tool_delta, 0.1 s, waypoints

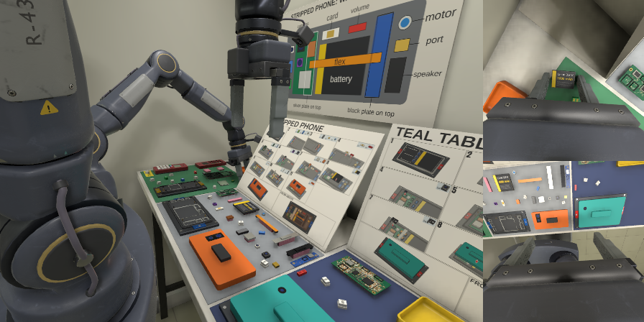R 23 53 413, 0 100 0, 50 0 -87, 110. L 23 331 916, 23 97 -12, -48 0 -88, 51. Base. Camera 348, 1 28 96, 100 -3 0

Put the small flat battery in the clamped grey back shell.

R499500501500500500500 L500500501500500501489 B500500500
